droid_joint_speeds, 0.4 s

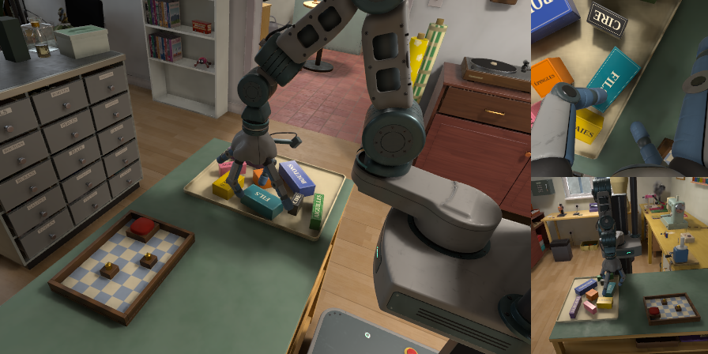R joints 12 -19 13 133 0 35 -63, 503 -5 89, 0 -1 -100, 35 94 -1, 55, tips 0 -37 158, 124 0 138, 0 37 158, -124 0 138. Torso joints 587. Base. Camera 229 616 605, 29 -76 -58, -91 -41 8

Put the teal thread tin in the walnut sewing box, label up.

[0.17, -0.05, 0.05, 0.18, 0.00, -0.24, -0.37, 0.63, 0.000, 0.000, 0.000, 0.000, 0.000, 0.000, 0.000, 0.000, 0.000, 0.000, 0.000, 0.000, 0.000, 0.000, 0.000, 0.000]
